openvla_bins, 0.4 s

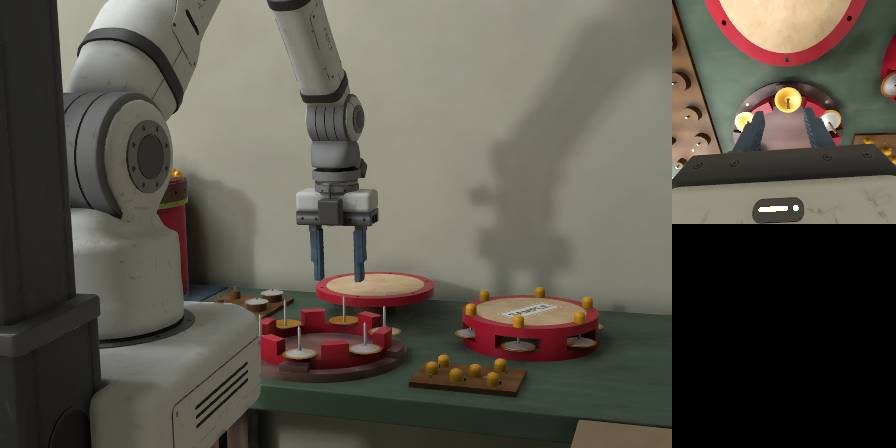R 5 71 1402, 3 98 17, 96 2 -28, 50. Base. Camera 397, -2 -99 -16

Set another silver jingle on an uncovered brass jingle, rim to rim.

79 120 183 128 147 132 116 128 128 128
